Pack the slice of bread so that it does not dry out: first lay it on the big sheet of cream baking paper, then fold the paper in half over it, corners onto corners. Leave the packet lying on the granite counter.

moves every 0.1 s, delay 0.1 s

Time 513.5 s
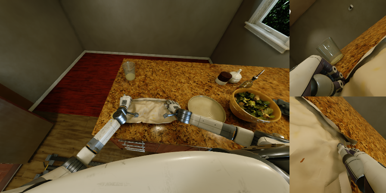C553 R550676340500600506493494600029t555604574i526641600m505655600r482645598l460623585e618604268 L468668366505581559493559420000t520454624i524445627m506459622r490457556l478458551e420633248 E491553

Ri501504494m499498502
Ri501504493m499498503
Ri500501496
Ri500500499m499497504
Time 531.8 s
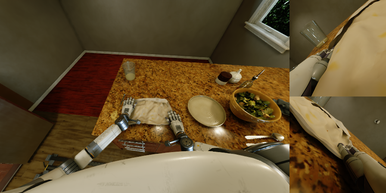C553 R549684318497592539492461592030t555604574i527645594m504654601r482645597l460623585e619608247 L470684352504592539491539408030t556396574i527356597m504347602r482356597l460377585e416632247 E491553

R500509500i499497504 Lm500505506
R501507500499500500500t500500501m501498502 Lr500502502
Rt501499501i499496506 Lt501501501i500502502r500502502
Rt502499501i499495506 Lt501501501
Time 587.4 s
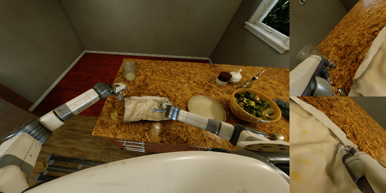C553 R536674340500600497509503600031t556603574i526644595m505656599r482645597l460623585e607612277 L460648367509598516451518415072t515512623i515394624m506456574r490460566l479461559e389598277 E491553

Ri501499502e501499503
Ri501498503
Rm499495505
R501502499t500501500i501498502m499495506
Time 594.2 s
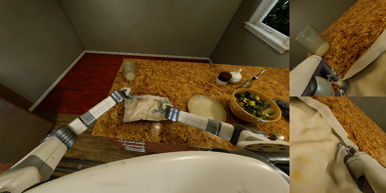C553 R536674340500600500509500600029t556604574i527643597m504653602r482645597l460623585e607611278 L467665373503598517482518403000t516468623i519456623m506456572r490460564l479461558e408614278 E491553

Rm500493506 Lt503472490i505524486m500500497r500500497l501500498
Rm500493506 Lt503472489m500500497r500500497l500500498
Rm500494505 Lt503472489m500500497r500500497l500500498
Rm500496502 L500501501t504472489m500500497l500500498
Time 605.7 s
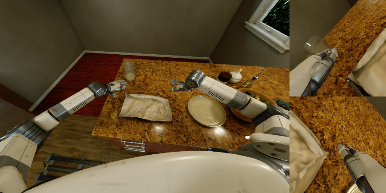C553 R553641349502595468495532594029t556604574i526643597m505653602r482645597l460623585e617590288 L449649367505599511453512412030t554396574i527356597m504347602r482355597l460377586e384595275 E491553

R453504487503489501500 L490502472491506505500l500499498
R454504488503489500500 L492501473491506505500t501500500l500500499
R453504488503489501500 L492501473491506505500t499499500l500501501
R454506489503489501500 L492503474492506505500t500499500
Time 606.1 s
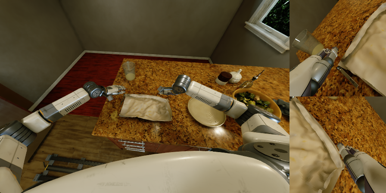C553 R534642344506596473479528594029t556604574i526643597m505653602r482645597l460623585e607598294 L445649355498600498445497416030t555396574i527357597m504347602r482355597l460376584e379591272 E491553

R455508489503489501500 L494507476493506504500
R459510490503490501500 L497511481495505503500
R463511492503491501500 L501515488497504501500t501500500
R466513493502491501500e478510508 L503517493499504500500
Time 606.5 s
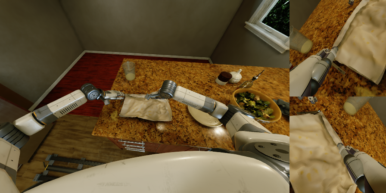C553 R515646339509597478464523590029t556604574i526643597m505653602r482645597l460623585e596605298 L443653345492599490439487422029t555396574i527357597m504347602r482355597l460377585e378590270 E491553

R467514494502491501500 L504518495501503499500t499500500
R467515495502491501500 L503514496501502500500t497499500
R466516494503491502500
R470516495502492502500 Lt499500500
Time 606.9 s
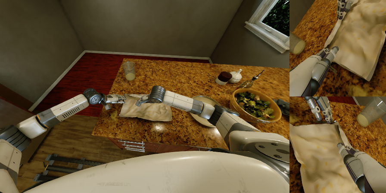C553 R501652337510598482452520585029t556604574i526643597m505653602r482645597l460623585e586610301 L444659343492599491436488424029t555396574i527357597m504347602r482355597l460377585e379593269 E491553

R475518496502493501500 Lt501501500
R482519498501495501500
R488521499501497501500
R494520500
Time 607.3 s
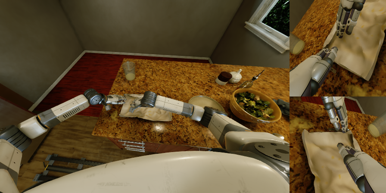C553 R491660336510598485444518581029t556604574i526643597m505653602r482645597l460623585e580613300 L444659343492599491436488424030t555396574i527357597m504347602r482355597l460377585e379593269 E491553

R496519500
R497516500
R499513501
R500511500
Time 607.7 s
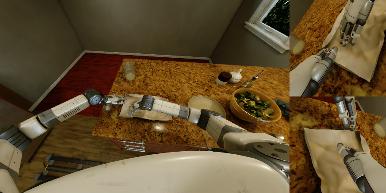C553 R489667336510599486444517581029t556604574i526643597m505654602r482645597l460623585e578615299 L444659343492599491436488424030t555396574i527357597m504347602r482355597l460377585e379593269 E491553

R500511500
R500508500
hold
Rm500497504
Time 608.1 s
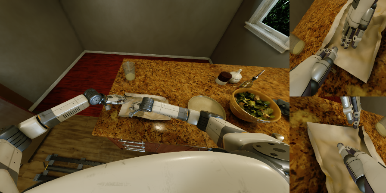C553 R489670336509599487443516581030t556604574i526643597m504656599r482645597l460623585e578616298 L444659343492599491436488424030t555396574i527357597m504347602r482355597l460377585e378593269 E491553

R501503500m500496505
hold
Rm500495506
hold
Rm499494506
Rm499494507
Rm499494507 L501503500
Rm500493507 L504509499
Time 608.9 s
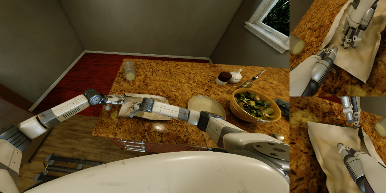C553 R489670336509599488443515581030t556604574i526643597m504655600r482645597l460623585e578616298 L444659343492599491436488424030t555396574i527357597m504347602r482355597l460377585e379593269 E491553

Rm500493507 L507513498
Rm500493508 L508514499
L508514501
Rm500493508 L508511505
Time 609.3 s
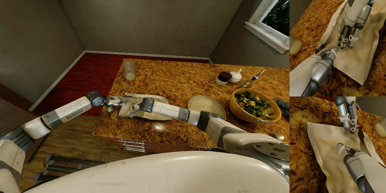C553 R489670337508599488443515581030t556604574i526643597m504654601r482645597l460623585e579616298 L447664343492599491436488424030t555396574i527357597m504347602r482355597l460377585e381596270 E491553

L507508509
L505505512
Rm500493508 L505503514
Rm500493508 L504502514
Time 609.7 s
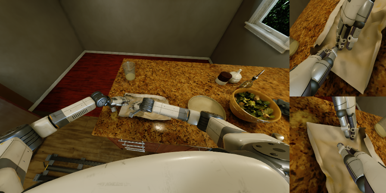C553 R489670337508599488443514581029t556604574i526643597m504654601r482645597l460623585e579616298 L449667346492599491436487424030t555396574i527357597m504347602r482355597l460377585e385598273 E491553

L503502515500499500500i499499500
Rm500492508 L503502515
L503501515500498499500m501500500
L502501514
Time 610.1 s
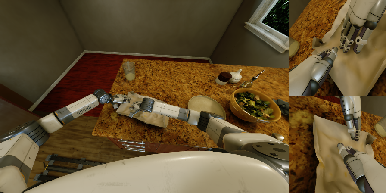C553 R489670337508599488443514581029t556604574i526643597m504654601r482645597l460623585e579616298 L451668352492599490437487423030t555396574i527356597m504347602r482355597l460377585e389599277 E491553

Rm501492508 L502502514500499500500i499500499
L502502514500499501500i500500499
L502504512i501500500e507498509
L501506509501499500500
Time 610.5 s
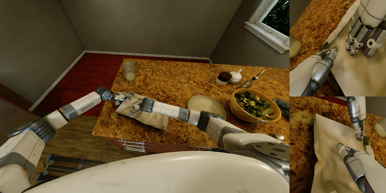C553 R489670337508599488443514581029t556604574i526643597m504653602r482645597l460623585e579616298 L452668358492599490438487422030t555396574i526356596m505347602r482355597l460377585e393598281 E491553

L501506505i500500501
L500504502
hold
hold
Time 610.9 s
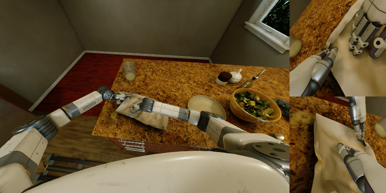C553 R489670337508599488443514581029t556604574i526643597m504653602r483645597l460623585e579616298 L452670360492599491439488422030t555396574i527356597m505347602r482355597l460377585e394599282 E491553

Li499500500
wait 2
L499501500i500500499
R502503499 L499503500i500500499
R506503498497499498500 L500504499i500500498
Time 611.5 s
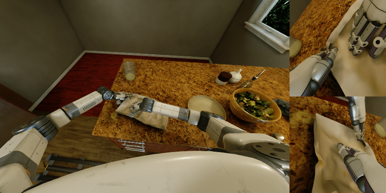C553 R489670337508599488443514581029t556604574i526643597m504653602r483645597l460623585e579616298 L452671360493599491439488422029t555396574i527358598m505347602r482355597l460377585e393599282 E491553

R510503498497497498500e508494503 L501504499i499500498
R513503498497496498500e511493503 L502503496499499500500i499500498
R514503498497497498500e511494501 L503502494499498500500i499500497m499501501
R514504498498497498500 L504502492499497501500i499499496
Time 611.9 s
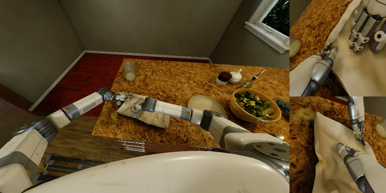C553 R493670336509599488440515578029t556604574i526643597m506653602r483645597l460623585e583614298 L453671358493599491440489421030t555396574i526358599m505345600r482355597l460377585e393600281 E491553

R513504498498497499500 L504502492499497501500i500496492m499502502
R513504497497497499500 L505502492499497500500i500498498m499502503
R513503498497497498500m499493508 L505501492499497500500i500501503m499503504
R513503498498497498500m498493508 L505501492499497501500i500502504
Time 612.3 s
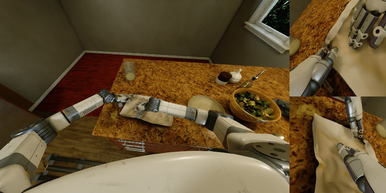C553 R498670335510599489436515575029t556604574i526643597m506654602r483645597l460623585e588612297 L455672354494599491443489419031t555396574i526356595m505345600r482355597l460377585e392601279 E491553

R513503498498496498500 L504502493499497501500i500500501m499504504
R514504498497496498500 L504502492499497501500m500504504
R512504499497497498500 L504502492499497500500m500504505
R509504499m499492508 L505502492499497500500m500504505
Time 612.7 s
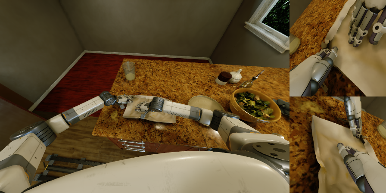C553 R502670335510599490432515571029t556604574i526643597m505654602r483645597l460623585e592610296 L457671351494599491447489416031t555396574i526356596m504346601r482355597l460377585e392602277 E491553

L504502493499497501500
L502502496
L501502498m501504505
hold
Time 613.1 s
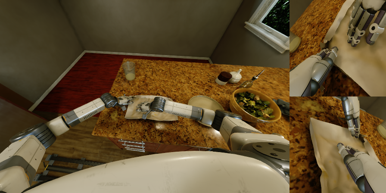C553 R503670335510599490431515571029t556604574i526643597m504653602r483645597l460623585e593610296 L458671349494599491449489415031t555396574i526356596m503346601r482355597l460377585e392603276 E491553

Lm502505505
Rm499493507
Lm503505504
hold
hold
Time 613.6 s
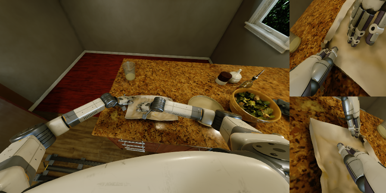C553 R503670335510599490431515571029t556604574i526643597m504653602r483645597l460623585e593610296 L458671349494599491449490415030t555396574i526356596m504347602r482355597l460377585e391603276 E491553

Li500501501m502505505
Rm499494506
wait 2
Lm502505505
R502502500 L499502499
R502495499 L498498496m503504506
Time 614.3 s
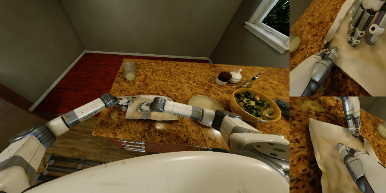C553 R503670335511599489431515571029t556604574i526643597m504653602r483645597l460623585e593610296 L458671349494599491449490415029t555396574i527357597m504348603r482355597l460377585e391603276 E491553

R503488498498501498500 L496494493
R503483498498502499500m500497504 L496491492m501502503
R505479499498504499500m501503497 L496488492m499500500
R511474499498508498500m501505495 L496483494499499500500m498497496
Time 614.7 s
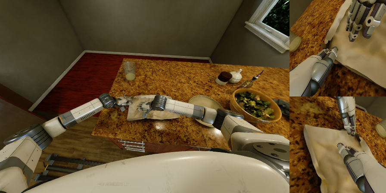C553 R505663334512598487434517573027t556604574i526643597m504648607r483645597l460623585e595608296 L456668345494599490449488415028t555396574i527357597m506351607r482355597l460377585e388601273 E491553

R517470500497513498500m501505495 L498478495499498500500m498496495
R523468502497515498500m500503497 L498475496500497500500
R528469504496516498500e516484502 L499474497500496500500
R535475506496516498500m500500499e521481498 L499475497500497500500
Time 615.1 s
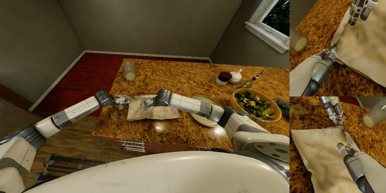C553 R514650334511598481451522584029t556604574i526643597m504653602r483645597l460623585e600603297 L455658344494599490453488413030t555396574i527357597m505347602r482355597l460377585e385598273 E491553

R541481508496515498500 L499479497500497500500
R545488509497514498500 L499488498
R547492511497513499500
R548494512497512499500
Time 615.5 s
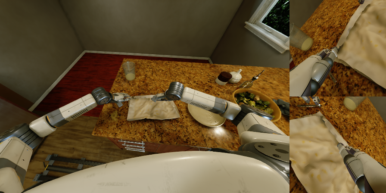C553 R532644338508596474470527591029t556604574i526643597m504653602r483645597l460623585e612595292 L455652343495599490455488411030t555396574i527357597m505347602r482355597l460377585e384597272 E491553

R549495512497512499500
R548495512497512499500
R547495512498512499500 L500500500
R548495511498512499500
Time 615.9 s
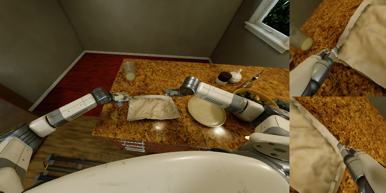C553 R553642342504595469487531594029t556604574i526643597m504653601r483645597l460623585e622586285 L455652343495599490455488411030t555396574i527357597m505347602r482355597l460377585e384597272 E491553

R546495511498512500500
R538495509498510500500
R527497507498507499500
R515498504
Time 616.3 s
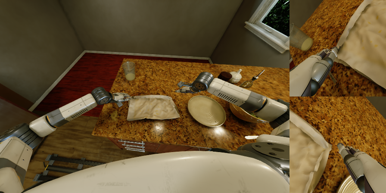C553 R569640346499594466501534594029t556604574i526643597m504653601r483645597l460623585e627579280 L455652343494599490455488411030t555396574i527357597m505347602r482355597l460377585e383597272 E491553

hold
R500500500500500500500
hold
hold
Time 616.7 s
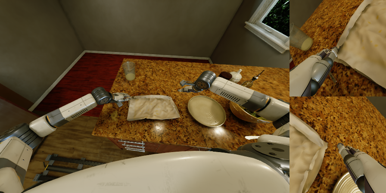C553 R570640346499594466502534594029t556604574i526643597m504653601r483645597l460623585e628578279 L455652343494599490455488411030t555396574i527357597m505347602r482355597l460377585e384597272 E491553

hold
hold
L500499500
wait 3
Lt501500500
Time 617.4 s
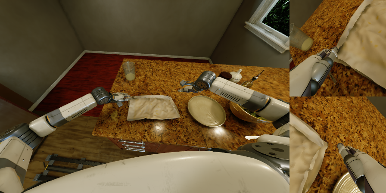C553 R570640346499594466502534594029t556604574i526643597m504653601r483645597l460623585e628579279 L455652343494599490455488412030t555396574i527357597m505347602r482355597l460377585e384597272 E491553

Lt512509505i499505506m500503503r500501501
Lt523534522i497513514m500513512r501507507l501502502
Lt513564539i496529523m499527519r503519516l503503504
Lt477586545i496530520m499534517r504526518l507509510
Lt443580531m500529510r504529516l510518516
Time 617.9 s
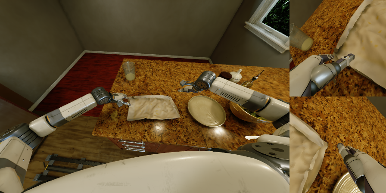C553 R570640346499594466502534594029t556604574i526643597m504653601r483645597l460623585e628579279 L455652343494599490455488412063t571456613i523383619m504373621r485373612l464381590e384597272 E491553

Lt450554512i498511505m500520505l508514512
Lt468528499m500510502r501511504l504508506
Lt486512497l501502502
hold
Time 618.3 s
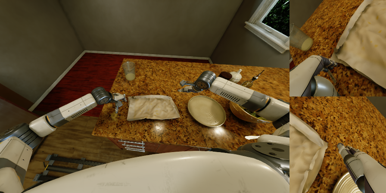C553 R570640346499594466502534594029t556604574i526643597m504653601r483645597l460623585e628579279 L455652343494599490455488412096t518510624i521394624m504393625r487393621l471395602e384597272 E491553

L501500501500500499500t497492500i500506501m500508500r500508500l501505503
L505500506504497495500t499488501i500512501m500512500r500513500l501509505
L508501511508495492500t500486501i500514501m500512500r500513500l501508504
L510501513511493490500t500488500i500512500m500512500r500513500l501509504
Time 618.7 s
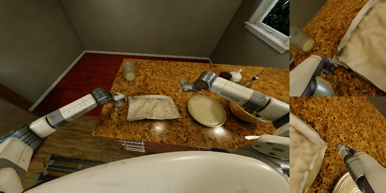C553 R570640346499594466502534594029t556604574i526643597m504653601r483645597l460623585e628578279 L457652345501600495458496409080t515500625i521406625m504404625r487405621l472403606e384598271 E491553

L511501515512493488500t500489500i500512500m500512500r500513500l501509503
L511502515512493487500t500488500i500511500m500512500r500513500l500509502e504515489
Re501497501 L511502515511492488500t500488500i500512500m500512500r500512500l500513501e507516489
L511502515511492488500t500490500i500512500m500512500r500512500l500512500
